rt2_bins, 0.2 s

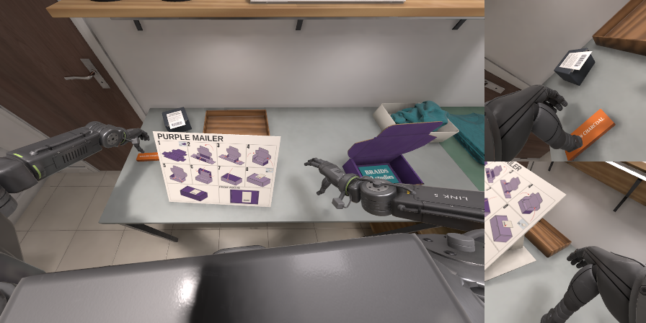R 357 -283 143, 22 22 -95, 95 17 26, 81, tips 13 -15 100, 18 93 101, 4 94 103, -11 95 100, -24 92 83. L 608 380 98, 0 -2 -100, -100 6 0, 57, tips 12 -6 104, 17 -75 105, 3 -75 105, -10 -76 102, -23 -78 91. Base. Head -6 57. Camera 122 -7 661, 53 -5 -84, -10 -100 0

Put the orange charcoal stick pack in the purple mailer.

0 128 128 128 128 128 128 0 128 128 128 128 128 128 128 128 128 128 128 128 128 128 128 130 128 128 128 128 128 67 128 128 128 128 129 128 128 127 128 128 128 128 128 128 128 128 128 128 128 128
